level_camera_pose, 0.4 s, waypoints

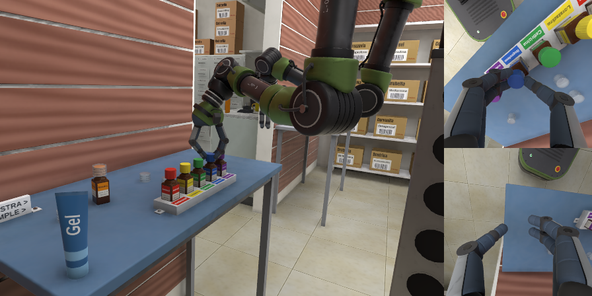R 177 146 1125, -2 100 -6, -30 -7 -95, 34, tips 0 -26 145, 12 25 147, -12 25 147. L -29 204 834, 7 100 1, -96 7 -27, 16, tips 0 16 143, 12 -16 145, -12 -18 146. Base. Camera 1091, 1 22 98, 100 -4 0
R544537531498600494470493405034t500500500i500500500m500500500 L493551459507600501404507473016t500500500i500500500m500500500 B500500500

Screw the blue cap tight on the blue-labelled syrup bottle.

Ri500501500 L493551459505600497414506551002t500495498i500504498m500505498
